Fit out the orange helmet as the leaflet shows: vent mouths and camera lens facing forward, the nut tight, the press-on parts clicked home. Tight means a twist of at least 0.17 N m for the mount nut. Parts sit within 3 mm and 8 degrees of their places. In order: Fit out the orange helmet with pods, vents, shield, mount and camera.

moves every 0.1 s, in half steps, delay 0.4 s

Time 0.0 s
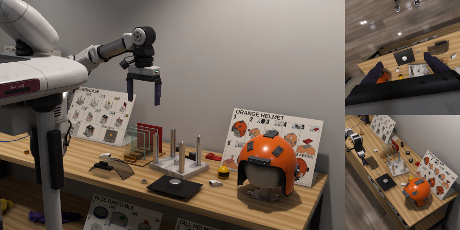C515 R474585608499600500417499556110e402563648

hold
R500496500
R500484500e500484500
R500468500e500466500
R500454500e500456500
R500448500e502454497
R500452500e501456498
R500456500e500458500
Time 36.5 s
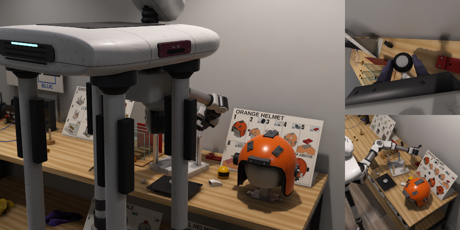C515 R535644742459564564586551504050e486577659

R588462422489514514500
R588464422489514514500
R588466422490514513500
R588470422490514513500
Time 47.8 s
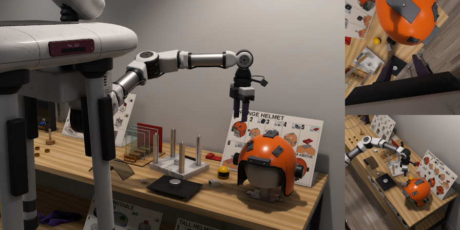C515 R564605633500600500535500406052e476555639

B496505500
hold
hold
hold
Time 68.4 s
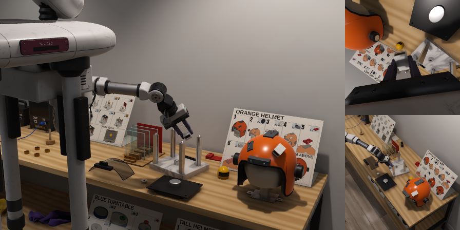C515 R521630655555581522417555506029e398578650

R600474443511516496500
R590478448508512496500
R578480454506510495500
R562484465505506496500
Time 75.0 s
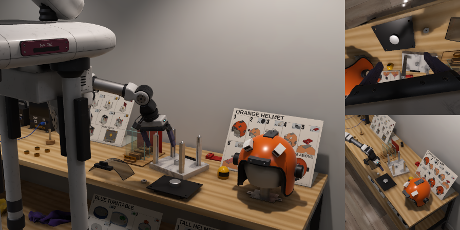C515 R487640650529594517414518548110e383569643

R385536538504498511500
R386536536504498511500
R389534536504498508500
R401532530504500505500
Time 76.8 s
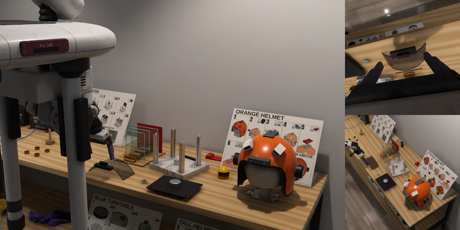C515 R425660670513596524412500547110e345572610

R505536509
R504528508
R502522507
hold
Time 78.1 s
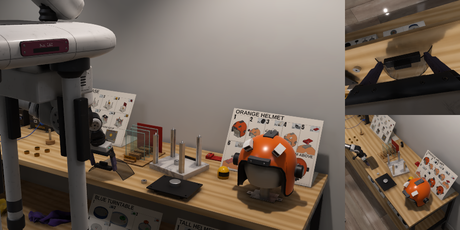C515 R427675675513596524412500548110e348582617

R500500500500500500490
R500500500500500500490
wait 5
R500478500
R503456500498496499500
R519440492499482494500
R539434482499464489500e501484498
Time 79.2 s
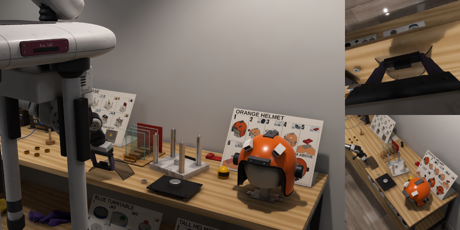C515 R427675675513596524412500548089e348582617

R562434472495454486500
R582436462494450485500
R593440455494448485500
R596446450495448484500
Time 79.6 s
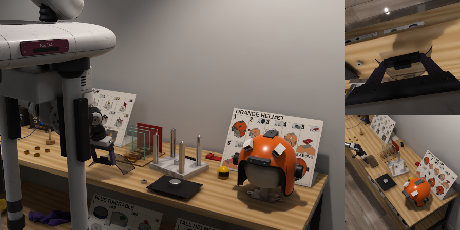C515 R428667674513596524410501543089e348577616

R599450447496450482500
R598454444496452482500
R600458443496452482500
R600462443499452482500e582506563
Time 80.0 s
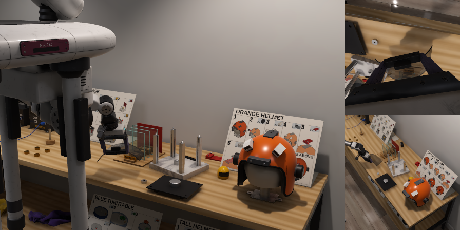C515 R444653667513596526401512508089e353575622

R601464441500452480500
R602466440501452478500
R600470439501452476500
R600474436502454474500
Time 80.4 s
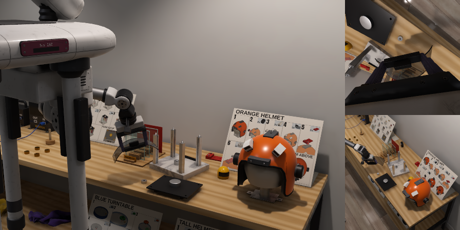C515 R465643655515594529407524472089e366574634

R601476434504454472500
R601480434505454471500
R601484434507454468500e653510514
R600486436507454465500e654516500
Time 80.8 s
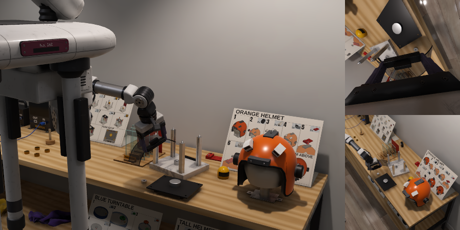C515 R487636642518591536428537442089e389574647

R600490433506456462500e653502484
R600492433506456459500e652460463
R598496434509458456500e647446447
R596498438508460453500e641458432
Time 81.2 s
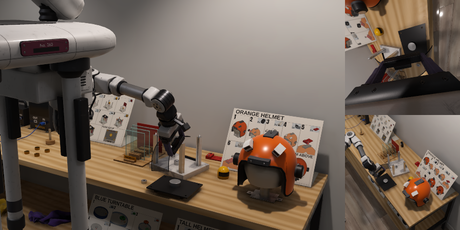C515 R508632628523585547461552424089e420575653

R591502441508462450500e625486432
R588506444507464448500e615494427
R583510451506468446500e601492421
R580510455504470445500e588496422
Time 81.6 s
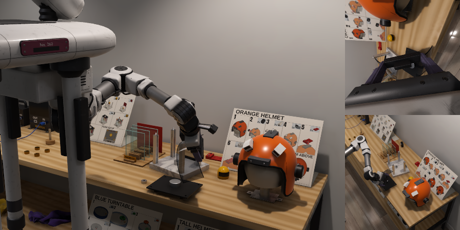C515 R530630613530574560504562422089e453570646

R576514463503474444500e578502421
R574518469501476443500e571504418
R571520477500476442500e560514425
R566522483497478442500e552518429
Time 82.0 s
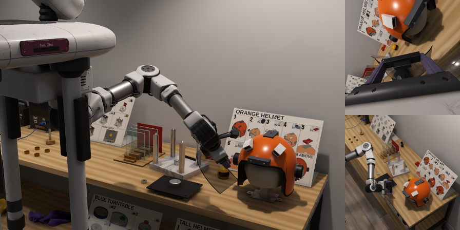C515 R549631601537558573547556432089e479567630

R557520491494482445500e539526447
R547518498494486452500
R525512504496492472500
R508506503
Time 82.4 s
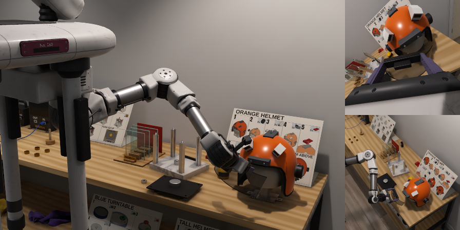C515 R565634594543539581578529444089e494569613

hold
hold
hold
R506498512
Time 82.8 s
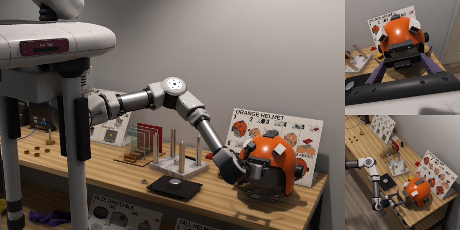C515 R575638592546527585588500453089e500575604

R513496523
R514496528
R512498524
R509498517
R507498513
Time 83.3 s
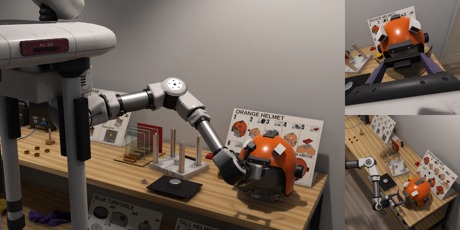C515 R575638593546527585588499453089e500575605

R506500512
R506500512
R506500512
R506500512
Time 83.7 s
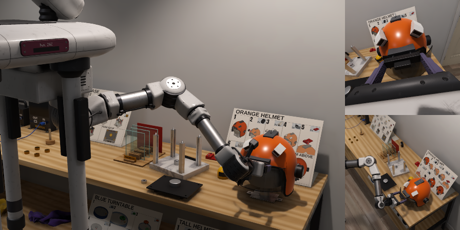C515 R578637598546527585588499453089e499574607

R507500513
R508500516
R513500523
R515500527
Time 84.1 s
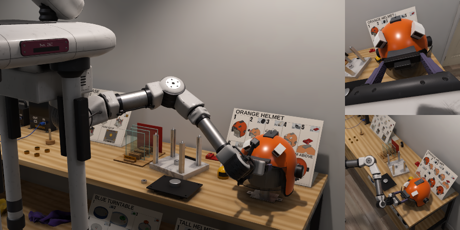C515 R579637601546527585588499453089e499574607

R516500528
R515500527
hold
hold
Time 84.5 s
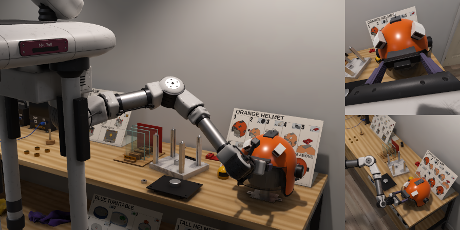C515 R580637601546528585588500453089e498575608

R511500516
R504500505
R502500501
R498500499
R498500499
hold
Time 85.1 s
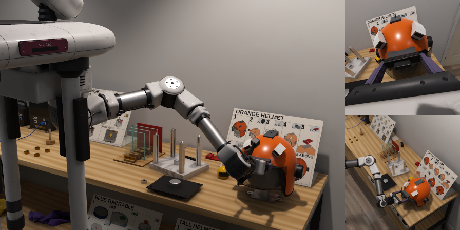C515 R580637602545528585588500453089e498575608

hold
R500500500
R502500501500500500521
hold
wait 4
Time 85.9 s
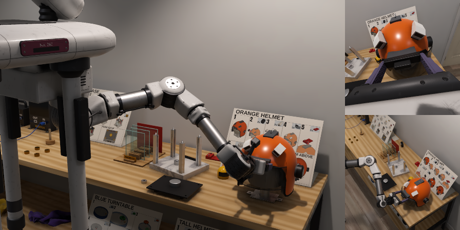C515 R580637602545528585588500453089e498575608

hold
hold
R489494481
R478488466
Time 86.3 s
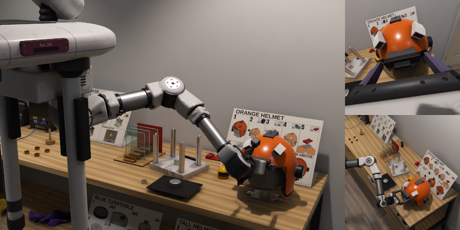C515 R580637602545528585588500453110e498575608

R471480462497508513500e495466496
R465474473495514529500e479450517
R456466499494522541500e458432538
R449462521493528548462e436428560
R441460538494530551500e414450585
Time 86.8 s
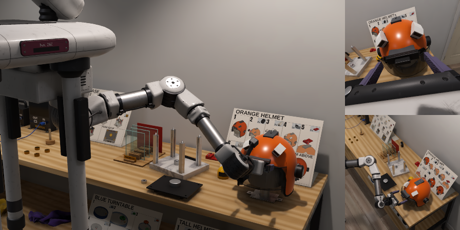C515 R577636597546529584588500452110e499574607

R435460546493532548500e398484603
R430462557490534545500e383502606
R429464566490534543500e372510601
R427470575487534540500e364514587
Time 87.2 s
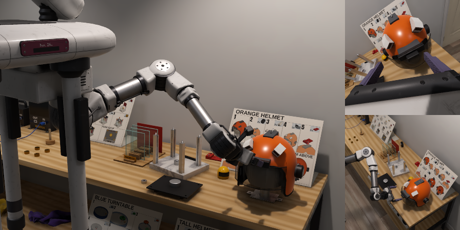C515 R567628597548546574574524437110e490561615

R423478580485534539500
R421486586483536535500
R420492587481534531500
R422500591479532527500
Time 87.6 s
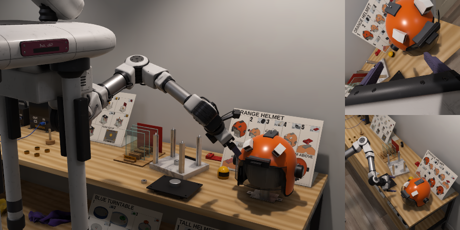C515 R552621610546567558545539420110e466559636

R425508591479532524500
R426516592477532523500e396540513
R428522591477532520500e414552510
R429526589477534517500
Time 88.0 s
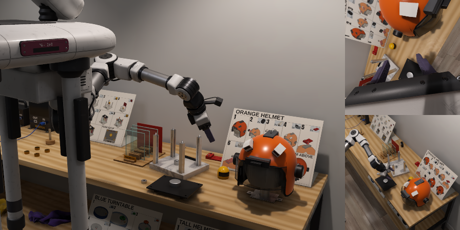C515 R538618626540582540516537409072e436559648

R431528586478534516500
R440528578482530514500
R449528567484528511500
R458524554487524507500
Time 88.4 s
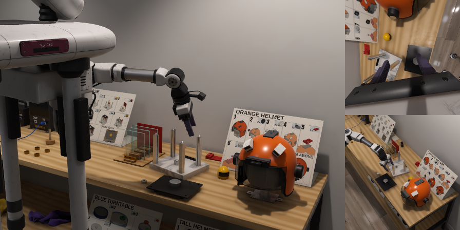C515 R520622647531594514485519403072e413567651

R468518541491518505500
R483508522
R495502506499502502500
R500500500
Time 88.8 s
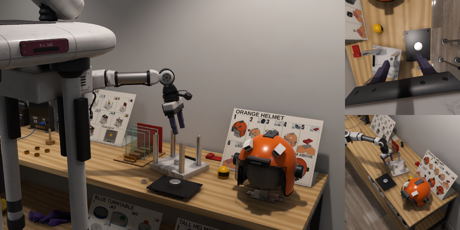C515 R508628663524597494463503407072e404576651

hold
B501499500
B506496500
B516491500
